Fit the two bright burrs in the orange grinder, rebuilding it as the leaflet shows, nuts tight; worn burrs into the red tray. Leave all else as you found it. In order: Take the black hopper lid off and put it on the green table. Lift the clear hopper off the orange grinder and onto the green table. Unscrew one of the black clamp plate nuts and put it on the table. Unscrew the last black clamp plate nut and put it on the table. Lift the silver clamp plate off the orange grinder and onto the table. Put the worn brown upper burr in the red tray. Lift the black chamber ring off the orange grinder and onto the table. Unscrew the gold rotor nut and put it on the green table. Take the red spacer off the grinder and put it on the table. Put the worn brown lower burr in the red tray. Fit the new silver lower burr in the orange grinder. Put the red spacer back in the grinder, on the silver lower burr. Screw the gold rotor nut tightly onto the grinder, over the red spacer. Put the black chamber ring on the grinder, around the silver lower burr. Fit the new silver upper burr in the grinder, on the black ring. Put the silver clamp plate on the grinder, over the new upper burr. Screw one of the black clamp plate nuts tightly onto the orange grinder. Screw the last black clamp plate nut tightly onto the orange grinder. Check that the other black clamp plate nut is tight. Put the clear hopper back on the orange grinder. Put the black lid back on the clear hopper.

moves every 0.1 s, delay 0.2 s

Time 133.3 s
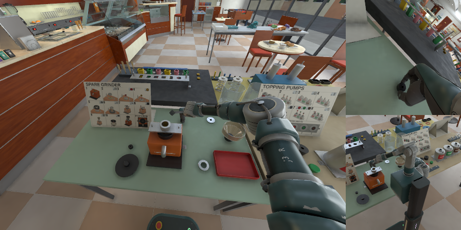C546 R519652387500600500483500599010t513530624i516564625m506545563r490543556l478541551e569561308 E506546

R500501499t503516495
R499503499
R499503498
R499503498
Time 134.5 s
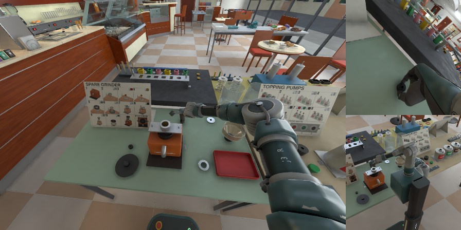C546 R519653387500600500483500599010t514529624i515564625m506545563r490543556l478541551e568563308 E506546

R499500498500501500500t502510497i502490497
Rt500502500i500498500
Rt500499500i500501500
R499499499500499500500t500499500i500501500
R500496499t500498500i500502500
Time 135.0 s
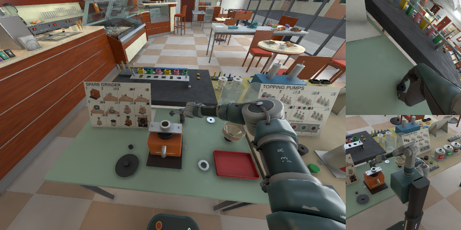C546 R519653387500600500484500599012t514528624i515565625m506545563r490543556l478541551e568563308 E506546

R500491499t500498500i500502500
R499488499t500494500i500506500m500499503r500498502l500499502
R499489499t501495500m500499507r500499504l501497503
R499493499m500499509r500497505l500498505
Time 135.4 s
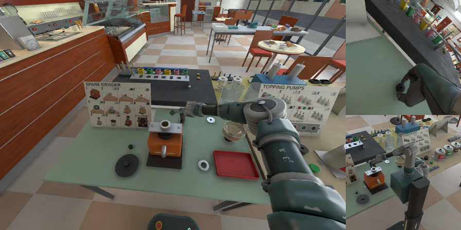C546 R519651387500600500483500599016t514525624i515568625m506544563r490543556l478541552e569561307 E506546

Rr500499506
Rm500500505l500500503
Rr500500504
Rl501500502
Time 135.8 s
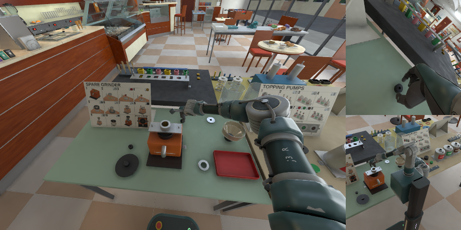C546 R519649387500600500483500599021t515522624i515572625m506543572r490540563l478539556e570560307 E506546

Rr500500502
R498499499l501500502
R497499499r500500501
Rl500500501
hold
